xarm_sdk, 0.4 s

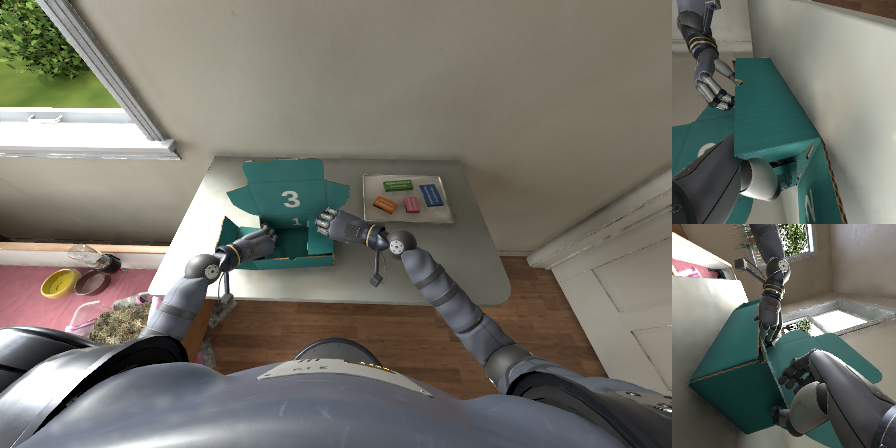R 471 55 931, 59 45 -66, -13 87 48, 31, tips 13 25 124, 21 70 125, 4 71 125, -13 68 122, -27 70 109. L 453 253 873, 77 20 -61, -25 97 1, 0, tips 10 -38 124, 19 -51 126, 4 -51 125, -12 -50 121, -28 -49 109. Base. Head 5 56. Camera 117 2 1483, 55 5 -83, 8 -100 0
right.set_servo_cartesian([471.2, 55.3, 930.6, 144.1, 35.0, 165.7])
right.set_gripper_position(272)
right.move_thumb(12.6, 24.6, 123.7)
right.move_index(20.7, 69.8, 125.2)
right.move_middle(4.1, 70.8, 125.2)
right.move_ring(-12.5, 68.0, 121.6)
right.move_little(-27.3, 70.0, 109.2)
left.set_servo_cartesian([452.7, 253.3, 873.1, 179.3, 52.4, -166.2])
left.set_gripper_position(0)
left.move_thumb(10.4, -38.3, 123.8)
left.move_index(18.7, -51.1, 125.7)
left.move_middle(4.2, -51.1, 124.5)
left.move_ring(-12.5, -50.2, 120.8)
left.move_little(-27.8, -49.5, 109.0)
base.move(0.0, 0.0, 0.0)
head.move(4.8, 56.4)

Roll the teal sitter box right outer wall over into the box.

right.set_servo_cartesian([474.5, 60.6, 911.3, 164.0, 42.4, 177.3])
right.set_gripper_position(109)
right.move_thumb(16.6, 32.1, 122.7)
right.move_index(20.7, 64.2, 123.9)
right.move_middle(4.1, 68.0, 124.7)
right.move_ring(-12.5, 66.0, 121.8)
right.move_little(-27.3, 67.8, 109.2)
left.set_servo_cartesian([454.1, 254.2, 857.9, 180.2, 54.0, -166.0])
left.move_thumb(17.7, -61.1, 115.0)
left.move_index(19.6, -37.0, 119.6)
left.move_middle(4.5, -47.0, 122.5)
left.move_ring(-12.1, -48.1, 119.9)
left.move_little(-27.2, -48.8, 109.0)
head.move(4.9, 56.3)
